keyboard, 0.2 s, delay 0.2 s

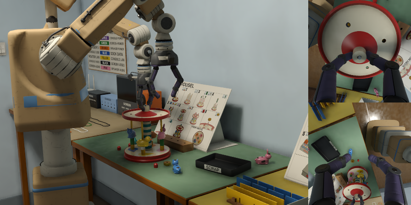R 30 245 1454, 0 100 0, -97 0 -22, 37, tips 0 -27 145, 0 27 146. L -48 360 1817, 0 100 0, 55 0 83, 22, tips 0 19 146, 0 -19 146. Base. Camera 1356, -1 18 98, 100 3 0

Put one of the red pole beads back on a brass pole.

L> f3 x15
